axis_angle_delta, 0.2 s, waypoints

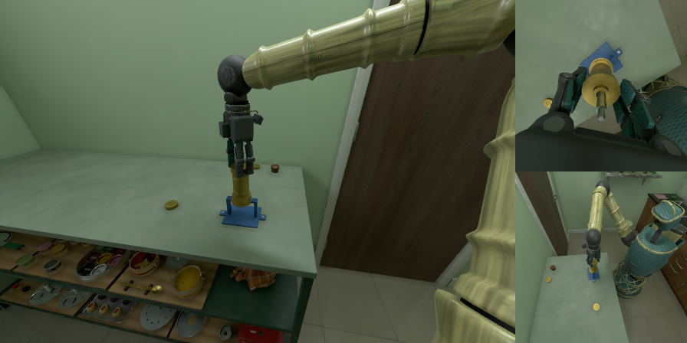R 588 -128 197, 0 1 -100, -99 -14 0, 57. Base. Head -19 28. Camera 136 -29 421, 84 -28 -47, -32 -95 0

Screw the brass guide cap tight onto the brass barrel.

position: 0.1 -0.3 0.0; rotation: -0.02 -0.01 1.00 18.4; gripper: 7.2
head: 0.1 0.0
